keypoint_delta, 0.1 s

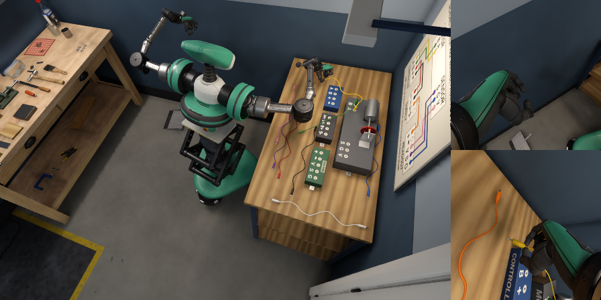R 465 1270 1179, 33 90 -27, 63 1 78, 0, tips 17 36 106, 19 53 108, 6 45 63, -10 42 56, -22 41 51. L -333 1121 1543, 28 94 -19, -49 -3 -87, 9, tips 17 -30 106, 18 -64 108, 6 -43 74, -10 -40 66, -22 -39 60. Base. Camera 1347, -10 86 50, 99 11 0

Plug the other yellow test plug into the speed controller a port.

R495500501527480478527480477t501505497i500496497m500500501r500500500l500500500 L500499500498501496502501504t500500500i500500500m500500501r500500500l501500500
